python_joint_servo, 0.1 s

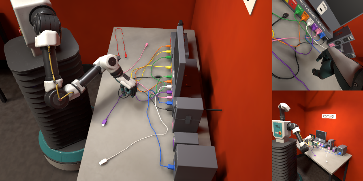R joints -21 36 129 -3 -91 54, 303 -412 69, -15 -15 -98, 77 -64 -2, 17, tips 15 24 125, 15 69 125, 7 44 75, -10 40 66, -21 39 60. Torso joints 366. Base. Camera -82 -1243 1089, 31 60 -73, 89 -46 0
arm.servo_j([-0.361, 0.629, 2.258, -0.054, -1.590, 0.946])
arm.gripper.move(0.017)
arm.move_thumb(0.015, 0.024, 0.125)
arm.move_index(0.015, 0.069, 0.125)
arm.move_middle(0.007, 0.044, 0.075)
arm.move_ring(-0.010, 0.040, 0.066)
arm.move_little(-0.021, 0.039, 0.060)
torso.move(0.366)
base.move(0.000, 0.000, 0.000)

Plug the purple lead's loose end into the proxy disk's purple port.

arm.servo_j([-0.432, 0.660, 2.295, -0.066, -1.556, 0.929])
arm.gripper.move(0.018)
arm.move_thumb(0.015, 0.024, 0.124)
arm.move_index(0.015, 0.070, 0.125)
arm.move_middle(0.006, 0.044, 0.075)
